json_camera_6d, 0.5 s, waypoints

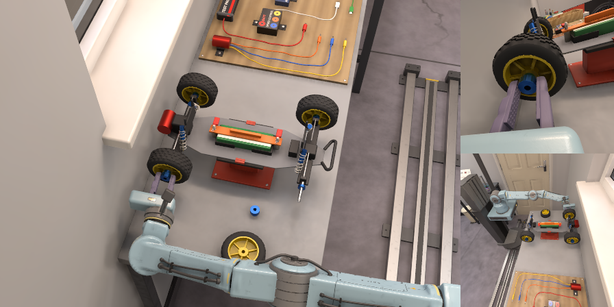R -145 65 1372, 19 -83 52, 98 20 -5, 24. Base. Camera 1301, -2 -55 -83
{"arm": {"position": [-0.145, 0.065, 1.372], "rotation": [0.065, -0.521, -0.851, 0.979, 0.197, -0.046], "gripper": 0.024}, "base": [0.000, 0.000, 0.000]}

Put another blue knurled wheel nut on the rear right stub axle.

{"arm": {"position": [-0.150, 0.067, 1.381], "rotation": [0.821, -0.206, -0.532, 0.551, 0.530, 0.645], "gripper": 0.014}, "base": [0.000, 0.000, 0.000]}
